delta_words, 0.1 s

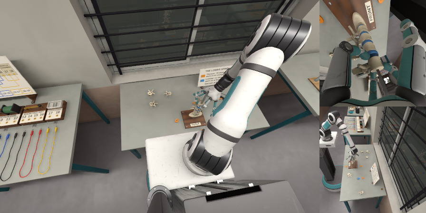R 269 763 428, -50 82 -27, -72 -57 -39, 44, tips 0 -25 130, 93 -30 143, 18 28 135, -17 27 135, -93 -30 143. Base. Camera 981, 0 88 48, 100 0 0

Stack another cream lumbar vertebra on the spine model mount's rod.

R right 8 up 6 away 4 open 5t500496501i500500500m502503501r498503500l501500500 B500500500
